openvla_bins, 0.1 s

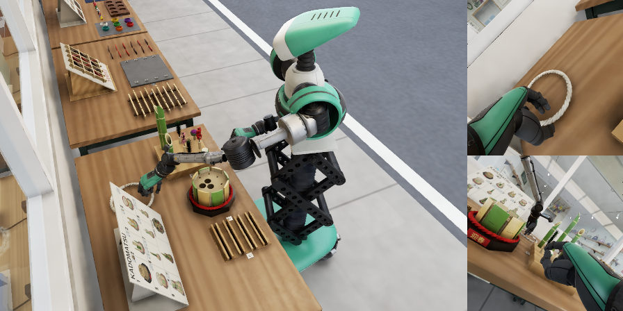R -7 -26 1759, -55 75 38, -75 -24 -61, 0, tips 33 78 95, 29 110 121, 6 40 64, -10 37 59, -22 38 54. L -354 158 1614, -1 73 68, 99 -11 13, 28, tips 15 -26 124, 24 -69 126, 6 -69 125, -10 -40 66, -22 -39 59. Base. Camera 1241, 0 -74 -67

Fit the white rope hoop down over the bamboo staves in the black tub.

128 128 128 128 128 128 0 128 128 128 128 128 128 128 128 128 128 128 128 128 128 128 128 130 130 128 128 128 74 128 128 128 128 128 128 128 128 128 128 128 128 128 128 128 128 128 128
